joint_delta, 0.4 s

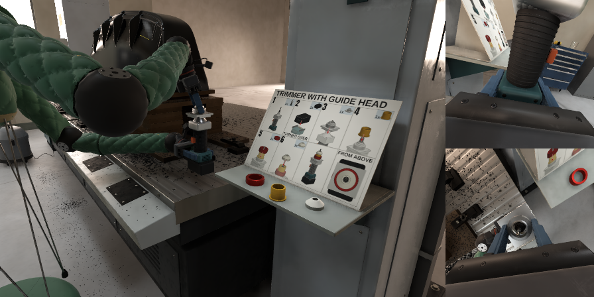R joints 34 67 -33 125 -122 97 68, 656 -441 299, 29 -14 -95, -42 -91 0, 47. L joints 31 -6 -55 73 -75 40 -82, 657 -455 128, -7 -100 0, -100 7 0, 64. Torso joints 772. Base. Camera 43 -1217 461, 65 69 -30, 73 -69 0

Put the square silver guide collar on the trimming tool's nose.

R496501499499499494495490 L500500500501500500501490 B500500500
